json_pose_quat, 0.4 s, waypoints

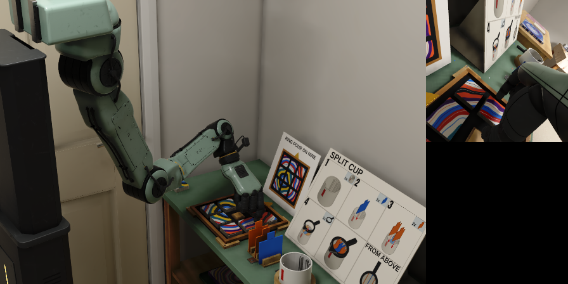R 584 25 851, 1 0 -100, -1 -100 0, 39, tips 19 17 149, 19 98 150, 8 52 89, -13 48 78. Camera -564 -1308 1962, 54 71 -44, 80 -60 1
{"arm": {"position": [0.584, 0.025, 0.851], "rotation": [0.001, -1.000, 0.006, -0.006], "gripper": 0.039, "thumb": [0.019, 0.017, 0.149], "index": [0.019, 0.098, 0.150], "middle": [0.008, 0.052, 0.089], "ring": [-0.013, 0.048, 0.078]}}

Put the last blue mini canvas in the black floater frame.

{"arm": {"position": [0.570, 0.123, 0.861], "rotation": [0.011, -0.970, -0.242, -0.034], "gripper": 0.038, "thumb": [0.020, 0.017, 0.148], "index": [0.019, 0.096, 0.150], "ring": [-0.013, 0.048, 0.080]}}
